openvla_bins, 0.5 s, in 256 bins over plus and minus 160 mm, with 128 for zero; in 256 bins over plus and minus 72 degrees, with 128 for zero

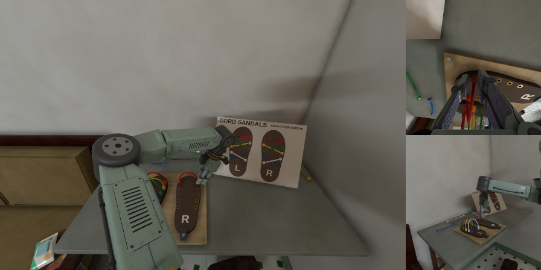R -8 202 701, -35 80 49, 18 58 -80, 20. Base. Camera 608, 0 -84 -54

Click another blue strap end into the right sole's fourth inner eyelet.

137 84 108 143 105 116 50 128 128 128
